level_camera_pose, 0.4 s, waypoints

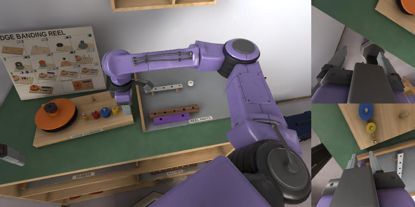R -109 475 349, -1 100 0, -7 0 100, 38. L -433 435 105, 0 100 0, 85 0 52, 94. Base. Head -31 52. Camera 1384, 0 79 61, 100 0 0
R473619337499600500493500600038 L392609276500600500585500552094 B500500500 E500500

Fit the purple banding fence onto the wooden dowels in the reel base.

R518627337499600500482500598038 E499500
